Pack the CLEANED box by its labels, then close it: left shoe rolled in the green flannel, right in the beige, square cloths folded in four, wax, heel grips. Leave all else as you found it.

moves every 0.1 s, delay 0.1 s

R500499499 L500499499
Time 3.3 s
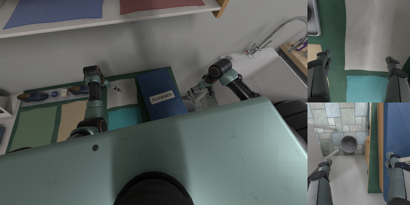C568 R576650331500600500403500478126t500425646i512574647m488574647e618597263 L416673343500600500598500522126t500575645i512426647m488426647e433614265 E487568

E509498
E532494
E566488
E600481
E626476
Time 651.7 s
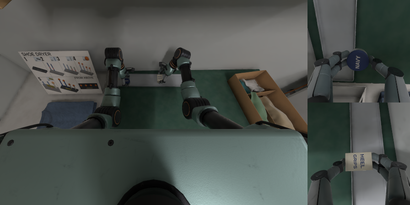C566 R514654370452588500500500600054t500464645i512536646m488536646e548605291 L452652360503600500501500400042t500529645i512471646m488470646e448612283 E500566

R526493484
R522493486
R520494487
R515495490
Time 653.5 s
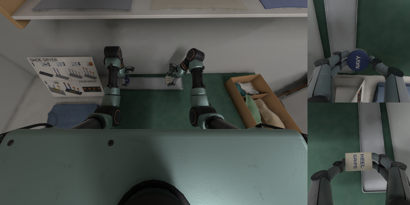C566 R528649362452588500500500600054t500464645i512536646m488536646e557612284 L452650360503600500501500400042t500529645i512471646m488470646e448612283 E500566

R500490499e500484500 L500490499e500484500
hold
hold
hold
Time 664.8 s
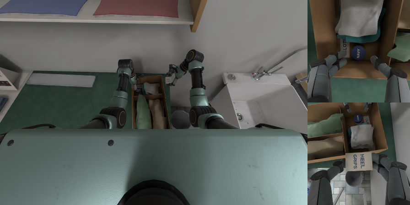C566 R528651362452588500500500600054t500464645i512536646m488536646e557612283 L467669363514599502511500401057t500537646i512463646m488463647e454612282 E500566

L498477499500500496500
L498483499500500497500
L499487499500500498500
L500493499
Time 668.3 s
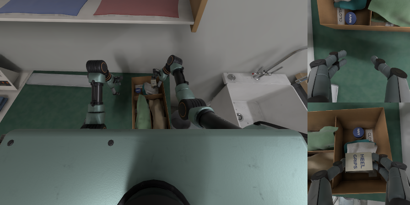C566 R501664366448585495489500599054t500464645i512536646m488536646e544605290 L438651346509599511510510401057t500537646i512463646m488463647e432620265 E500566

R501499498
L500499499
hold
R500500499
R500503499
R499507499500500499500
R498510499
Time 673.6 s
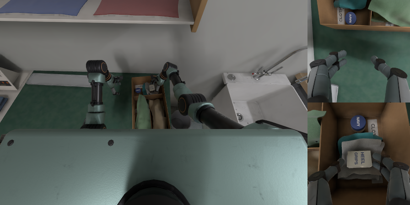C566 R499678365452587495489500599067t500457645i512541647m488541647e543601294 L438651346509599511510510401057t500537646i512463646m488463647e432620265 E500566

R503482499500500502500
R503480499500500502500
R504479498500500502500
R505478498500500502500
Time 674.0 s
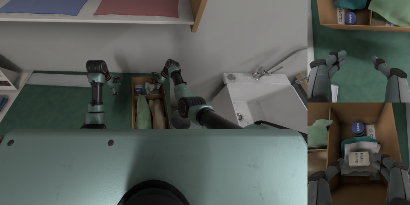C566 R500671366449586495489500599067t500457645i512541647m488541647e543604291 L438651346509599511510510401057t500537646i512463646m488463647e432620264 E500566

R508477499
R511478498
R514478497500500499500
R517478496500500498500
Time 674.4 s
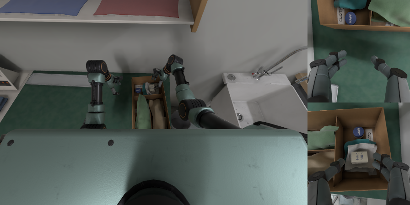C566 R503662365448585495489499599067t500457645i512541647m488541647e544606289 L438651346509599511510510401057t500537646i512463646m488463647e432620265 E500566

R518479497500500497500
R517482497500500497500
R514485497
R509490497500499498500
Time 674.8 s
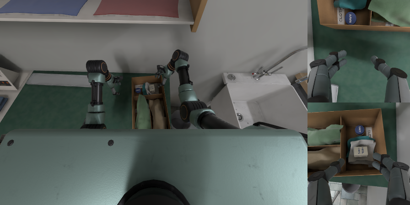C566 R510654365451587495490499599067t500457645i512541647m488541647e546607288 L438651346509599511510510401057t500537646i512463646m488463647e431620265 E500566

R505494498
hold
hold
hold
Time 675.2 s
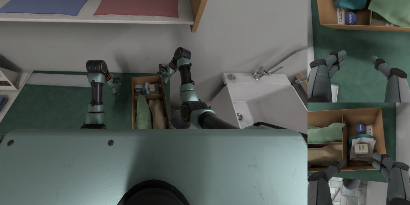C566 R512651364453588495489500599067t500457645i512541647m488541647e546608288 L438651346509599511510510401057t500537646i512463646m488463647e432620265 E500566

R503499496500501500500t500492500i500509500m500509500 L502499498t500509500i500492500m500492500
R507500493500501499500t500484500i500517500m500517500 L503500496500500499500t500517500i500484500m500484500
R511501489500502498500t500477500i500521500m500521500 L505501494499500499500t500522500i500476500m500476500
R514501486500502497500t500477501i500524500m500524500 L506501493499500498500t500527499i500476500m500473499
R517501483500502497500t500485501 L508501492499500498500t500520500i500478500m500478499
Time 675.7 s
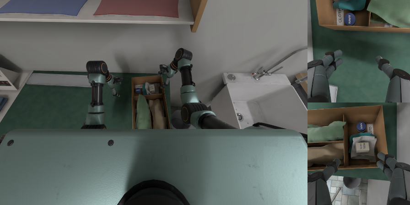C566 R515651362454589496490500600097t500442646i512556647m488556647e547609285 L439652345510599510511509401087t500552646i512449647m488449647e432621264 E500566

R519502481499503496500i500510499m500510499 L509502491498500498500m500486499
R521503479499503496500t500495498 L510502491498501497500i500493500
R521503479500503495500t500497499 L510502491498501497500t500505499i500498500
R521503479500503495500t500498499 L509502491498501497500t500503500
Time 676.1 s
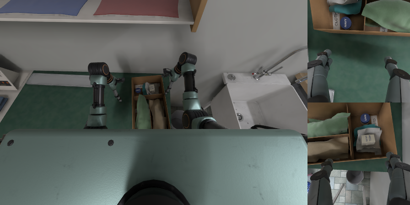C566 R522652355458591497494501600126t500427647i512573647m488573647e549614278 L442653342513599508510506401126t500572646i512427647m488426646e434621262 E500566

R521503479499503496500 L510503490498500497500t500502500
R521503480499503496500 L509503490498500497500
R521502480500503496500 L510503490498501497500
R521502480500503495500 L509502491499501497500
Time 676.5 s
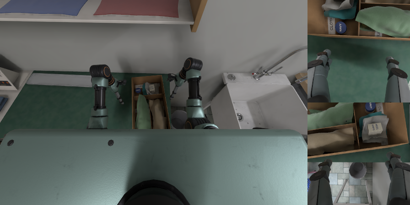C566 R531654347464593498499501600126t500425646i512574646m488574647e553619271 L446654338518598505510503401126t500575646i512426647m488426646e435622260 E500566

R521503479499503495500 L509502491499501497500
R520503480499503496500 L509502491498500498500
R520503480499503496500 L509503491498500498500
R519502482500503496500 L509502492498501498500
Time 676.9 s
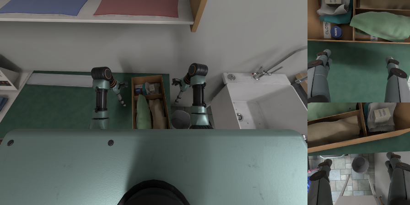C566 R540655339470595499504502600126t500425646i512574646m488574647e557622263 L450656335521598503509501400126t500575646i512426647m488426646e437623258 E500566

R516501485500502497500 L507501493499501498500
R512501488500501498500 L505501494499500498500
R508501491499501498500 L503501496
L502500497
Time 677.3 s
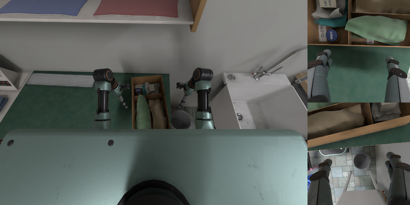C566 R546656333474597500507502600126t500425646i512574646m488574647e562623257 L453657333524597500508498400126t500575646i512426647m488426646e438623256 E500566

hold
hold
hold
hold
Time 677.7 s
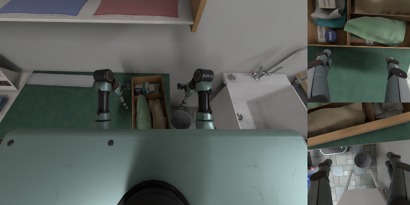C566 R547657332475597500507502600126t500425646i512574646m488574647e562623256 L454657332525597500509498400126t500575646i512426647m488426646e439623256 E500566

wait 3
R500497500 L500497500
R500491499e500491501 L500490499e499491502
R500482499e500482500 L500482499e499482501
R500477499e500477500 L500477499e499476501
R500479498e500478500 L500479498e499477501
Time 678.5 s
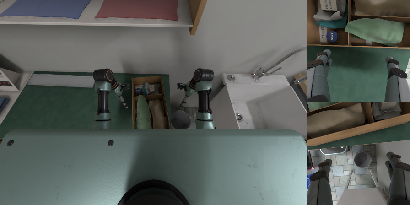C566 R547656332475597500507502600126t500425646i512574646m488574647e562623256 L453656332525597500509498400126t500575646i512426647m488426646e439623256 E500566

R500484499e500483500 L500484499e499483501
hold
hold
L500499499
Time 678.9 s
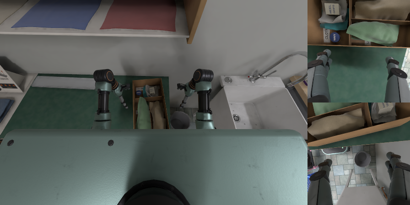C566 R547657332475597500507502600126t500425646i512574646m488574647e562623257 L453657332525597500508498400126t500575646i512426647m488426646e439623256 E500566

R500498499
hold
hold
B499503500
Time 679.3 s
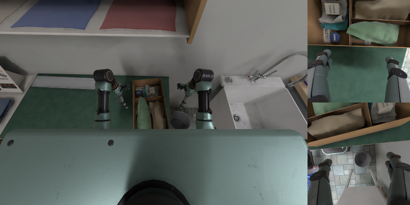C566 R547657332475597500507502600126t500425646i512574646m488574647e562623256 L453657332524597500509498400126t500575646i512426647m488426646e439623256 E500566

B498510500
B497519501
B496526501
B494533502
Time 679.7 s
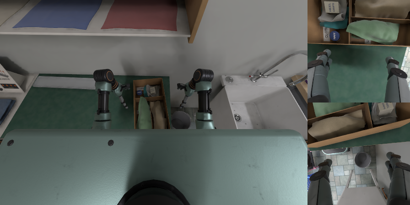C566 R547657332475597500507502600126t500425646i512574646m488574647e560623256 L453657332524597500509498400126t500575646i512426647m488426646e437623255 E500566

B492540502
B492546502
B491552502
B490557502
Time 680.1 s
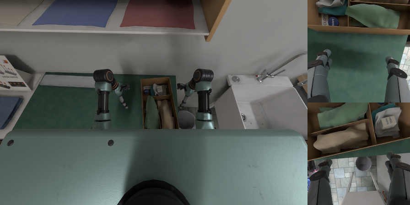C566 R547657332475597500507502600126t500425646i512574646m488574647e562623256 L453657332524597500509498400126t500575646i512426647m488426646e438623255 E500566

B489562502
B488566503
B488568503
B487571503
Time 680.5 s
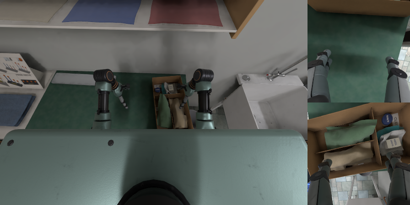C566 R547657332475597500507502600126t500425646i512574646m488574647e562623256 L453657332524597500509498400126t500575646i512426647m488426646e438623255 E500566

B487575503
B486575503
B486576503
B486576503
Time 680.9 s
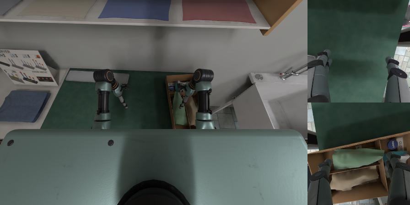C566 R547657332475597500507502600126t500425646i512574646m488574647e562623256 L453657332524597500509498400126t500575646i512426647m488426646e439623256 E500566

B487574503
B487573503
B487570503
B488567503
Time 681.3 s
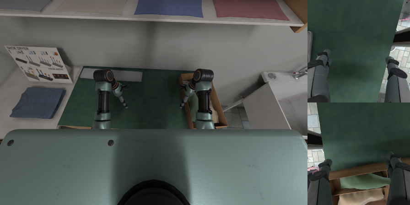C566 R548657332476597500507502600126t500425646i512574646m488574647e563623256 L454657332525597500509498400126t500575646i512426647m488426646e439623256 E500566

B489561503
B490556503
B491551502
B492545502
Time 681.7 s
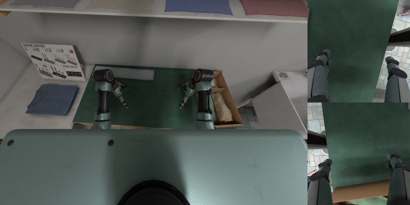C566 R548657332476597500507502600126t500425646i512574646m488574647e563623256 L454657332525597500508498400126t500575646i512426647m488426646e440623256 E500566

B493539501
B494533501
B495527501
B497519501
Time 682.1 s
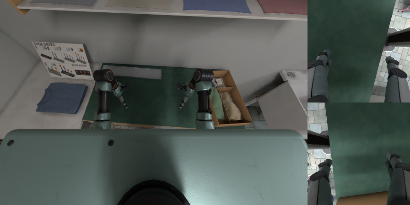C566 R548657332476597500507502600126t500425646i512574646m488574647e563623256 L454657332525597500508498400126t500575646i512426647m488426646e439623256 E500566

B498510501
B500504501
B501502504
B503503510
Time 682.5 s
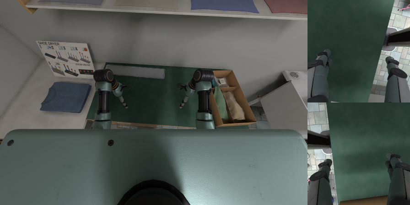C566 R548657332476597500507502600126t500425646i512574646m488574647e564623257 L454657332525597500508498400126t500575646i512426647m488426646e440623256 E500566

B505506519
B507508526
B509511533
B511514539
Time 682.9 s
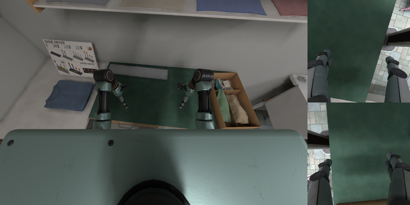C565 R547657332475597500507502600126t500425646i512574646m488574647e561623257 L453657332524597500509498400126t500575646i512426647m488426646e438623256 E500566

B512516546
B514517552
B515519558
B517521563
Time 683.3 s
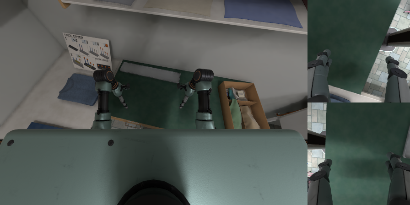C566 R547657332475597500507502600126t500425646i512574646m488574647e562623256 L453657332524597500509498400126t500575646i512426647m488426646e439623256 E500566

B517523568
B519525574
B519526576
B521528581
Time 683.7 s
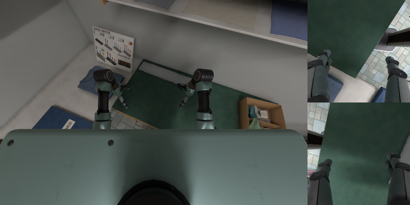C566 R547657332475597500507502600126t500425646i512574646m488574647e562623256 L453657332524597500509498400126t500575646i512426647m488426646e438623255 E500566

B521529584
B522530587
B522530588
B523530589
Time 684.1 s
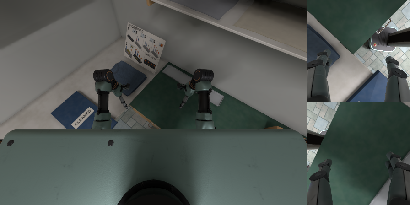C566 R547657332475597500507502600126t500425646i512574646m488574647e562623256 L453657332524597500509498400126t500575646i512426647m488426646e438623255 E500566

B523531589
B522531589
B522530588
B522529587
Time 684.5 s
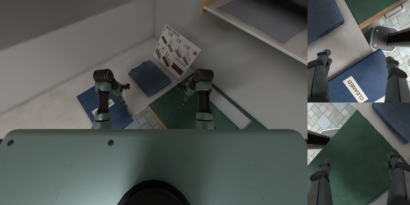C566 R547657332475597499507502600126t500425646i512574646m488574647e562623256 L453657332525597500509498400126t500575646i512426647m488426646e438623255 E500566

B522530586
B521529584
B520527580
B519525576
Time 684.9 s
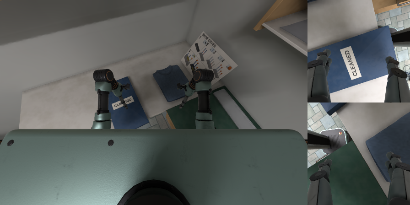C566 R547657332475597499507502600126t500425646i512574646m488574647e562623256 L453657332525597500509498400126t500575646i512426647m488426646e438623255 E500566

B518525572
B518523568
B516521563
B514518555
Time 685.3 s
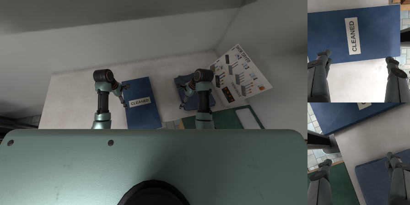C566 R547657332475597500507502600126t500425646i512574646m488574647e562623256 L453657332525597500509498400126t500575646i512426647m488426646e439623255 E500566

B513517550
B512514543
B510513538
B508510530
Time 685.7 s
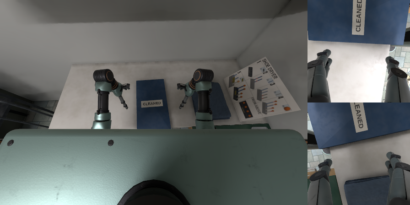C566 R548657332476597500507502600126t500425646i512574646m488574647e563623256 L454657332525597500509498400126t500575646i512426647m488426646e439623255 E500566

B507508524
B505505516
B502503508
hold
